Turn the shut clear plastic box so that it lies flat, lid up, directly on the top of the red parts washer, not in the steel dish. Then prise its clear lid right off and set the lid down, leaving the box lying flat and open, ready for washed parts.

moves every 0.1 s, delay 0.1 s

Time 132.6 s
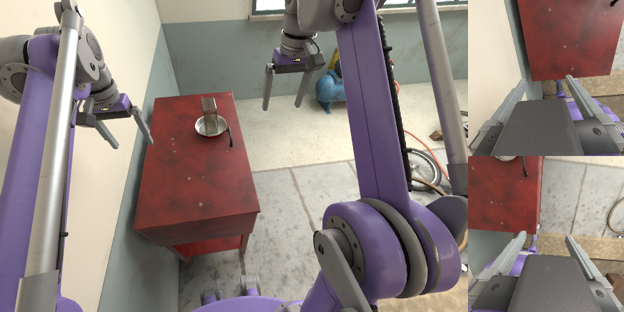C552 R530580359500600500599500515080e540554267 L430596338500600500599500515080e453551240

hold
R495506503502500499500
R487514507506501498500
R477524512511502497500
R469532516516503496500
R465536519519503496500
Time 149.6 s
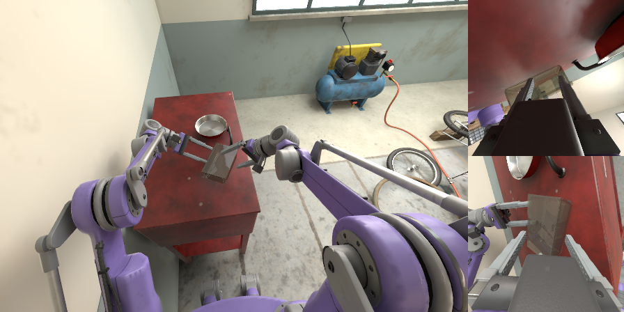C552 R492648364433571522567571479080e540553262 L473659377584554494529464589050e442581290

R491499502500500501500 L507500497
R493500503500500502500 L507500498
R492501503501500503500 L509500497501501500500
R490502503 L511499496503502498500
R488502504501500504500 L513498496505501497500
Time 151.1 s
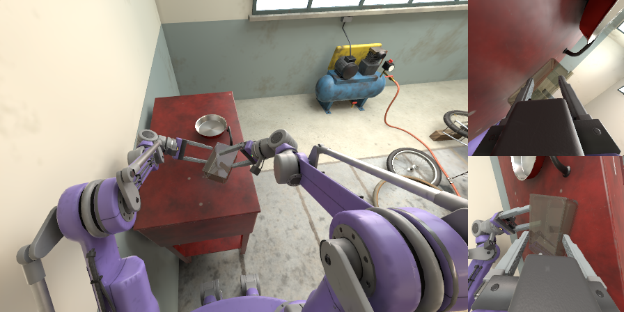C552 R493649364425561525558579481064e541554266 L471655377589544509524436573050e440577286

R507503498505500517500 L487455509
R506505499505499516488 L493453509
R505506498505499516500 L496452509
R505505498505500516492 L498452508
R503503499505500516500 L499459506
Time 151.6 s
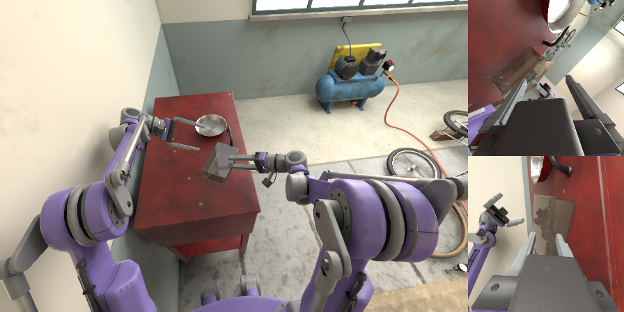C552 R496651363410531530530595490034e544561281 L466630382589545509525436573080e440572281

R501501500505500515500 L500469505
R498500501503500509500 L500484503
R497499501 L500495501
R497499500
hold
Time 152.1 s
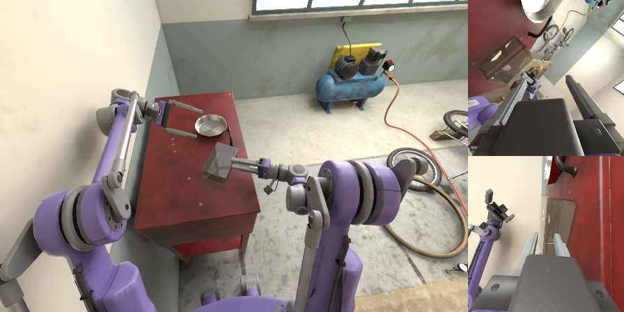C552 R496651363406514531513599495032e546566289 L466619383589544509524436573080e440571280

hold
R500501500500500500468
hold
hold
hold
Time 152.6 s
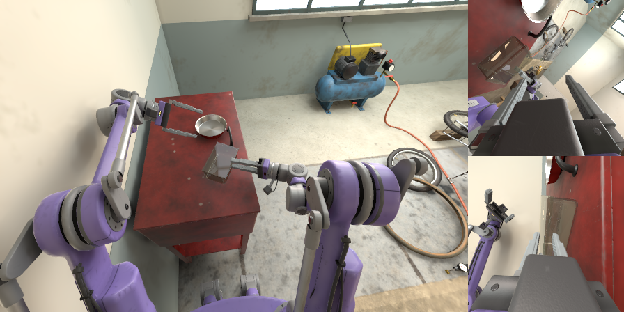C552 R496651363406514531513599495011e546566289 L466619383589544509524436573080e440571280

hold
hold
R500499500
R500495500
R500490500
R502482499
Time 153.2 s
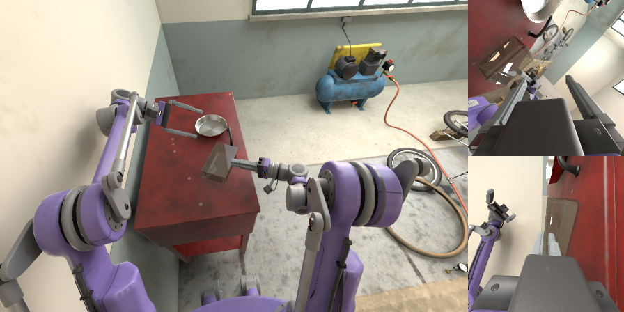C552 R496649363406514531513599495009e546564287 L466619383589544509524436573080e440571280

R504478499
R503485499
hold
hold
hold
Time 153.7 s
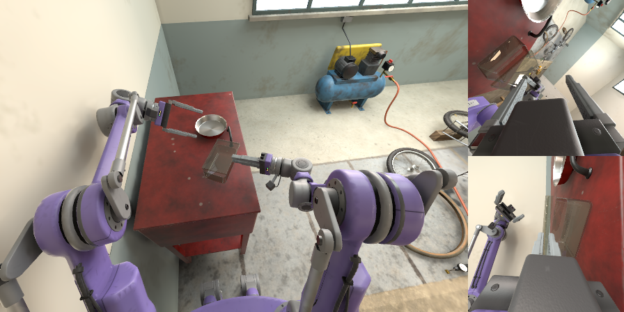C552 R497643362406514531513599495009e545561281 L466619383589544509524436573080e440571280

R490499496
R479498492
R469498488
R462498486
R460499484500499499500
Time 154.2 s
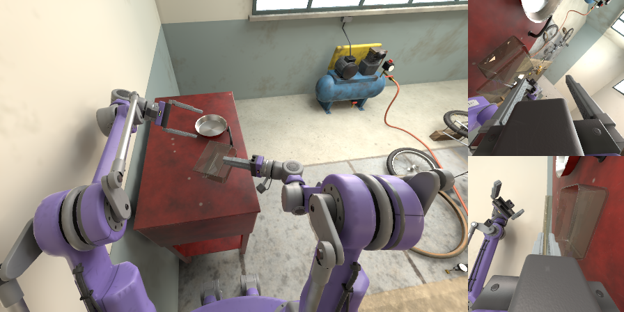C552 R484642358406514531513599495009e541559278 L466619383589544509524436573080e440571280

R460500484500499498500
R460502485499499497500
R460504484499499496500
R461506484498499495500
R462509484498498494500
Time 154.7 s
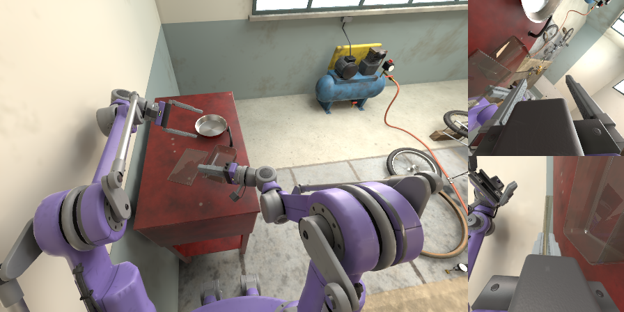C552 R462644349407521529520598494009e536557272 L466619383589544509524436573080e440571280

R463514485498498493500
R465519487498498493500
R474525490498498494500
R484529493499498496500
R493524497499499498500
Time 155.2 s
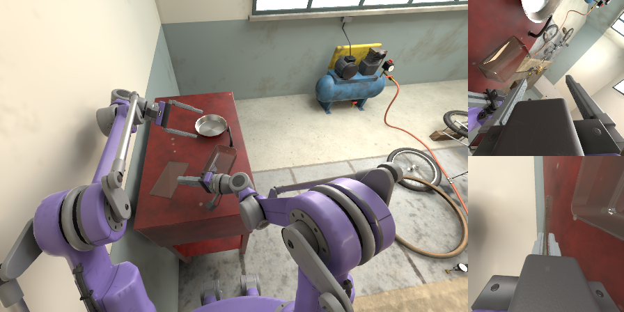C552 R447653343408531525530595492009e531558274 L466619383589544509524436573080e441571280

R498516499499500499510
R498507500500500499509
R496503501500500499511 L500500500
R497501501500500498500
R499501501500500498500
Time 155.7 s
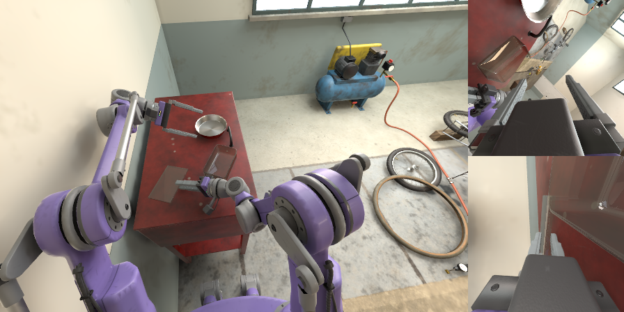C552 R444659342409533525532595492020e527562280 L466619383589544509524436573080e441571280

R500501500499500498500
hold
R500500500500500500500
hold
hold
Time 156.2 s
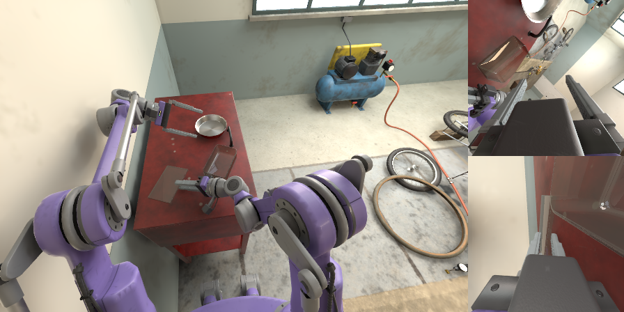C552 R444660343409534525533594491020e527562279 L466619384589544509524436573080e440571280

hold
R507500498499500498500
R514499496499500496500
R518492495
R519484494500500500540
R519475495500500500540
